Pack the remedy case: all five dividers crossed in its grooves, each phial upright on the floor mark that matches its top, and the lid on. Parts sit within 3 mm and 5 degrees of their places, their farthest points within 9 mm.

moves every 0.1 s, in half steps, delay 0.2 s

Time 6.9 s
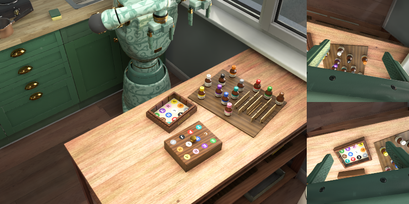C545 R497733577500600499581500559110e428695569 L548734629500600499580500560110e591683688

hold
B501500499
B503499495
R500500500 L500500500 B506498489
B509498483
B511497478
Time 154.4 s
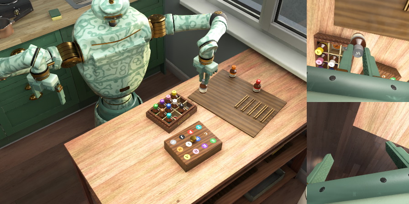C545 R383732485500600500594500466110e327712512 L545768545500600499570499428021e571725614

L437508472
L456512481
L477512490
L490508497
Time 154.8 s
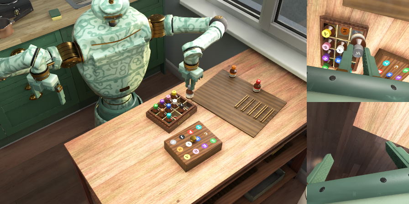C545 R383733485500600500594500466110e327712512 L529770537500600500570499428021e569723600

hold
L500498500
hold
L500500500
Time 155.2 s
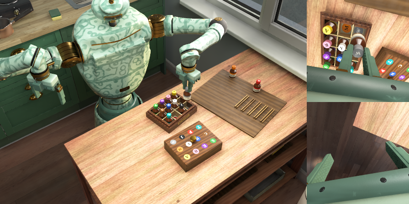C545 R383732485500600500594500466110e327712512 L527772537500600499570500428021e568723597

L501508502
L503520501
L502538499
L502550499
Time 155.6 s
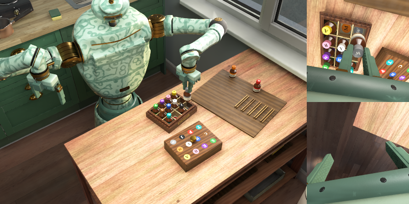C545 R383732485500600500594500466110e327712512 L527773536500600499570500428021e568724597

L503550501
L501542502
L501538502
L500534500502500499500
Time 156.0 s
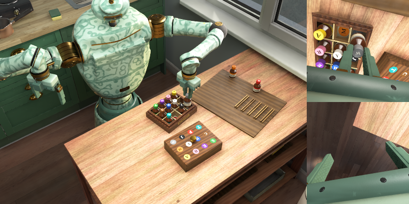C545 R383733485500600500594500466110e327712512 L528783536500600500570500428021e569730597

L500530500
L499526503
L499516503
L501510502500500500510
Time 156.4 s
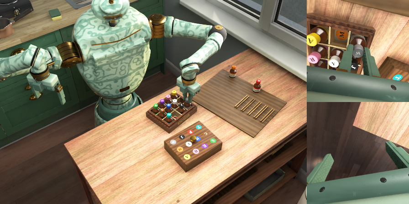C545 R383733485500600500594500466110e327712512 L528791536500600501570500428021e568734596

hold
L500502500
hold
hold
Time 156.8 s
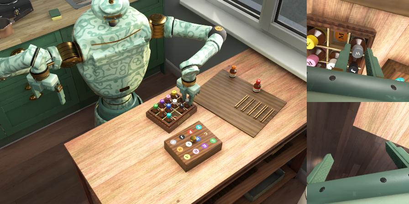C545 R383733485500600500594500466110e327712512 L528793536500600501570500428031e568736597

hold
L498486501
L501472502
L507460508
L518454518
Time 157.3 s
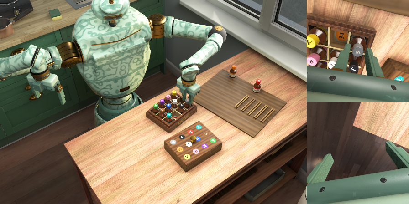C545 R383733485500600500594500466110e327712512 L528791536500600500570500428031e568735597

L539462538
L560474558500498500507
L572488572
L578494576500500500500
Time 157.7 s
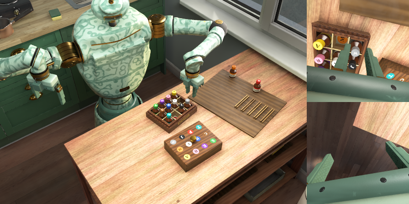C545 R383733485500600500594500466110e327712512 L534783542500600500570500428031e570730603

L579498578
L579500578
L580500575500500500500
L580500575
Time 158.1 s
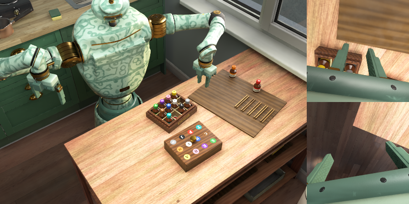C545 R383732485500600500594500466110e327712512 L551781558500600500570500429038e571731626

L581500577
L581500577
L581500577
L579500578
